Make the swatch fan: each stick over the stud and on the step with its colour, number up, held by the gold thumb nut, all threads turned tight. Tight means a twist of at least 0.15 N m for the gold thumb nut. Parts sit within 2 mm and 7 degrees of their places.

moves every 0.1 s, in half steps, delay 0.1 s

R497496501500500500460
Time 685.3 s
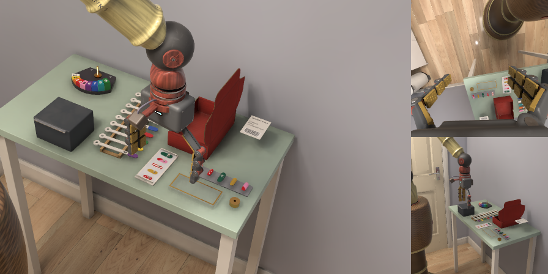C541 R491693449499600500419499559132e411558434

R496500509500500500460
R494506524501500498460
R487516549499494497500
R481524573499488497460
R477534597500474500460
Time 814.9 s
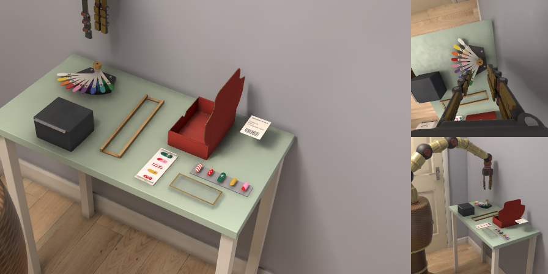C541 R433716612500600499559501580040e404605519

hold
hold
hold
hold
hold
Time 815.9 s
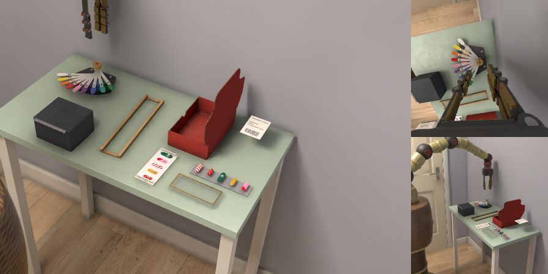C541 R433716612500600499559501580040e404605519

done
